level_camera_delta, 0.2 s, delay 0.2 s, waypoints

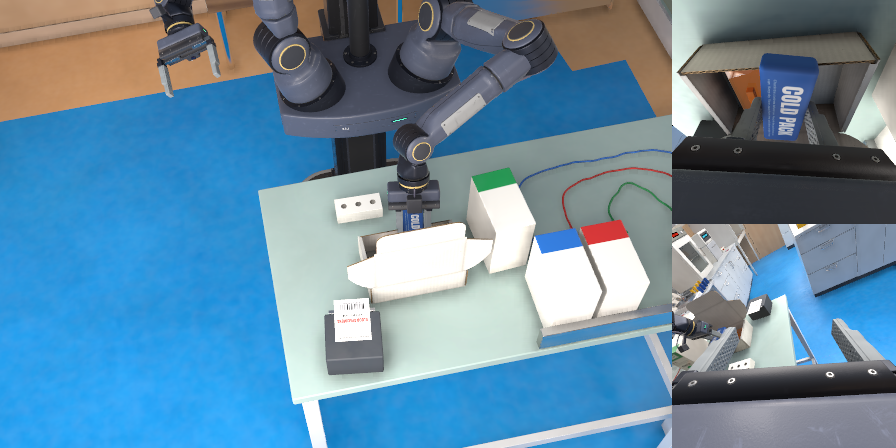R -403 1337 1319, 23 28 -93, -93 34 -13, 110. L 79 1555 1041, 0 93 -36, 100 0 0, 47. Base. Camera 1659, -5 82 57, 100 6 0

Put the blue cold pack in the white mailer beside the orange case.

R499500500500500500500 L533500469500481500483 B499500500
